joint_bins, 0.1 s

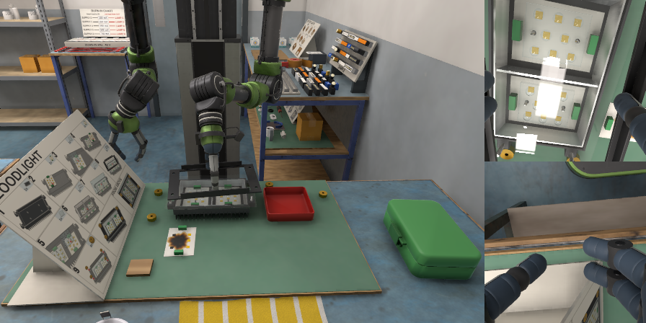R joints -13 -26 128 -41 -107 -88, 289 -245 858, 0 0 -100, -1 100 0, 30, tips 0 -24 145, 12 23 147, -12 22 146. L joints -33 -1 111 -25 -78 -143, 456 30 882, 1 1 -100, 100 10 1, 98, tips 0 50 149, 12 -65 147, -12 -64 147. Torso joints 658. Base. Camera 1183 70 1347, -87 4 -50, 5 100 1

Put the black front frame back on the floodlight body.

128 128 128 128 128 128 60 128 128 128 128 128 128 128 128 128 127 127 127 128 130 128 255 128 128 128 128 128 128 128 128 128 128 128 128 128
